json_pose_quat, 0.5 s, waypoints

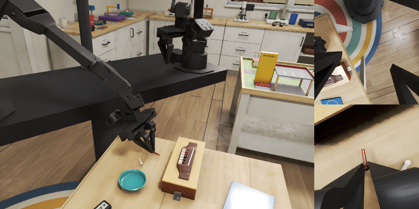R 442 -65 781, 37 22 -90, 46 -89 -3, 6. L 342 96 1009, -7 1 -100, -2 100 2, 66. Camera 890 -382 1228, -71 53 -47, 58 81 4
{"right": {"position": [0.442, -0.065, 0.781], "rotation": [0.066, -0.949, -0.228, -0.210], "gripper": 0.006}, "left": {"position": [0.342, 0.096, 1.009], "rotation": [0.037, 0.013, -0.999, -0.007], "gripper": 0.066}}

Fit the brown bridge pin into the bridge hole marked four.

{"right": {"position": [0.466, -0.061, 0.836], "rotation": [0.231, -0.959, 0.108, -0.125], "gripper": 0.001}, "left": {"rotation": [0.038, 0.013, -0.999, -0.008]}}
